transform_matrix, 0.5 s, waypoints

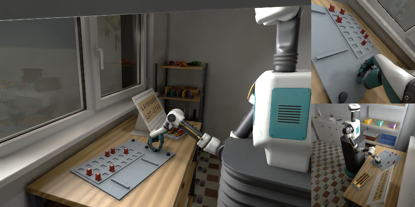R 537 -165 27, 0 0 -100, 95 30 0, 13, tips 15 32 124, 24 59 126, 7 62 125, -10 41 61, -21 40 56. Base. Camera 134 749 544, 40 -88 -25, -91 -41 2
matrix: -0.301 0.954 -0.004 0.537 0.954 0.301 0.001 -0.165 0.003 -0.003 -1.000 0.027; gripper: 0.013; thumb: 0.015 0.032 0.124; index: 0.024 0.059 0.126; middle: 0.007 0.062 0.125; ring: -0.010 0.041 0.061; little: -0.021 0.040 0.056
base: 0.000 0.000 0.000

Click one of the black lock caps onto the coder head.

matrix: -0.299 0.954 -0.002 0.529 0.954 0.299 0.001 -0.215 0.001 -0.002 -1.000 0.083; gripper: 0.000; thumb: 0.016 0.038 0.123; index: 0.023 0.056 0.125; middle: 0.006 0.059 0.124
